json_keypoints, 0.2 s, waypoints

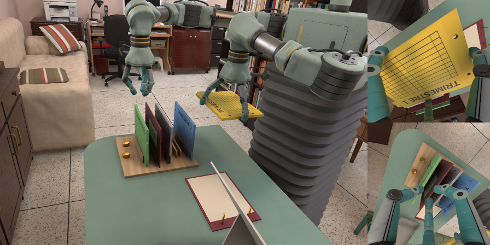R 624 -304 238, 0 0 -100, -95 32 0, 25, tips 0 -21 147, 18 10 147, -17 10 147. L 429 -70 226, 0 0 -100, 32 95 0, 142, tips 0 88 142, 79 -45 141, -78 -46 141. Base. Camera 1059 447 567, -57 -68 -46, -78 62 7
{"right": {"points": [624.7, -304.3, 357.8, 645.7, -311.2, 237.8, 603.3, -296.8, 237.9], "thumb": [0.0, -20.8, 146.6], "index": [17.8, 10.3, 146.7], "middle": [-17.1, 10.3, 146.7]}, "left": {"points": [429.4, -70.1, 345.8, 455.4, 6.7, 225.8, 403.5, -146.9, 225.9], "thumb": [0.0, 87.7, 142.4], "index": [78.6, -45.0, 141.1], "middle": [-78.1, -45.7, 141.0]}, "base": [0.0, 0.0, 0.000]}

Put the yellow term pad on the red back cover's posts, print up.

{"right": {"points": [624.7, -304.3, 357.8, 645.6, -311.1, 237.8, 603.1, -296.8, 237.9], "thumb": [0.0, -20.6, 145.7], "index": [17.8, 10.1, 146.7], "middle": [-16.6, 9.9, 146.1]}, "left": {"points": [430.8, -71.0, 347.5, 456.8, 5.5, 227.4, 404.8, -148.0, 227.6], "thumb": [0.0, 79.4, 145.5], "index": [66.2, -38.3, 146.9], "middle": [-66.1, -38.7, 147.0]}, "base": [0.0, 0.0, 0.001]}
